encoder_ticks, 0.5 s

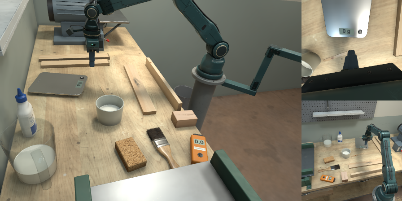R joints 53 47 69 -4 63 -3, 366 -459 114, 4 0 -100, -72 -69 -3, 0. Camera 1043 102 554, -76 -29 -58, -44 89 12
2646,2577,2835,2002,2761,2018,0

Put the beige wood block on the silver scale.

2607,2420,3100,1922,2618,1886,23
